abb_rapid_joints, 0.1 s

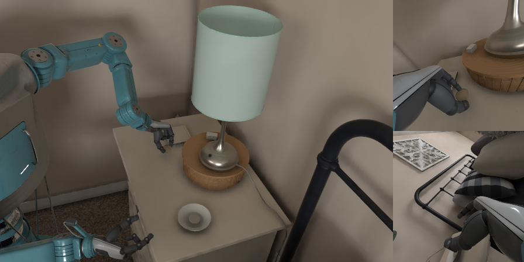R joints 25 6 -52 76 -110 -31 -135, 547 58 875, 47 85 24, 88 -48 0, 40, tips 15 9 124, 15 84 125, 6 44 75. L joints 76 81 -100 126 -155 82 -34, 427 447 835, 33 -5 -94, -22 -98 -2, 16, tips 15 -25 124, 16 -68 124, 7 -44 63. Torso joints 267. Camera 871 -460 1702, -27 74 -61, 92 40 8
T_ROB_R: MoveAbsJ [25.5,6.3,-52.2,76.4,-110.4,-30.8,-134.9], vmax, fine, tool0;
T_ROB_R: g_MoveTo 39.7;
T_ROB_R: Set_thumb [15.2,9.1,124.3];
T_ROB_R: Set_index [14.9,84.0,125.5];
T_ROB_R: Set_middle [6.4,43.7,74.6];
T_ROB_L: MoveAbsJ [76.5,81.0,-100.0,125.9,-154.7,81.8,-34.2], vmax, fine, tool0;
T_ROB_L: g_MoveTo 16.2;
T_ROB_L: Set_thumb [15.3,-25.1,123.8];
T_ROB_L: Set_index [16.0,-68.0,124.5];
T_ROB_L: Set_middle [6.5,-44.5,63.3];
Set_torso [267.2];

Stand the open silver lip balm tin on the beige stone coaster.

T_ROB_R: MoveAbsJ [25.5,6.3,-52.2,76.3,-110.4,-30.9,-134.8], vmax, fine, tool0;
T_ROB_R: g_MoveTo 39.3;
T_ROB_R: Set_thumb [15.4,9.6,124.3];
T_ROB_R: Set_index [14.9,84.2,125.5];
T_ROB_R: Set_middle [6.4,43.1,74.1];
T_ROB_L: MoveAbsJ [75.4,85.8,-98.9,123.5,-152.3,81.6,-31.4], vmax, fine, tool0;
T_ROB_L: g_MoveTo 1.1;
T_ROB_L: Set_thumb [16.3,-38.8,120.3];
T_ROB_L: Set_index [17.4,-56.0,121.4];
T_ROB_L: Set_middle [6.5,-44.6,63.3];
